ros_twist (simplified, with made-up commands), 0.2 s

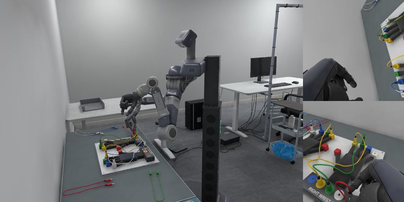R 433 141 845, -39 33 -86, 64 77 0, 0, tips 15 37 125, 16 56 126, 6 44 75, -10 41 66, -21 39 59. L 321 448 1075, 20 61 -76, -95 31 0, 11, tips 15 -28 125, 15 -65 125, 6 -44 74, -10 -41 66, -21 -39 60. Base. Camera -264 1507 1451, 36 -90 -25, -93 -36 -4

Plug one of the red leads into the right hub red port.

right_twist: {linear: {x: 0.000, y: 0.000, z: 0.000}, angular: {x: 0.00, y: 0.00, z: 0.00}}
right_gripper: {position: 0.000}
right_thumb: {thumb_x: 0.006, thumb_y: 0.025, thumb_z: -0.013}
right_index: {index_x: 0.008, index_y: -0.030, index_z: -0.017}
right_middle: {middle_x: 0.000, middle_y: 0.000, middle_z: -0.006}
right_ring: {ring_x: 0.000, ring_y: 0.000, ring_z: -0.005}
right_little: {little_x: -0.001, little_y: 0.005, little_z: -0.005}
left_twist: {linear: {x: 0.000, y: 0.000, z: 0.000}, angular: {x: 0.00, y: 0.00, z: 0.00}}
left_gripper: {position: 0.012}
left_thumb: {thumb_x: 0.000, thumb_y: 0.000, thumb_z: 0.000}
left_index: {index_x: 0.000, index_y: 0.000, index_z: 0.000}
left_middle: {middle_x: 0.000, middle_y: 0.000, middle_z: 0.000}
left_ring: {ring_x: 0.000, ring_y: 0.000, ring_z: 0.000}
left_little: {little_x: 0.000, little_y: 0.000, little_z: 0.000}
cmd_vel: {linear: {x: 0.000, y: 0.000}, angular: {z: 0.00}}
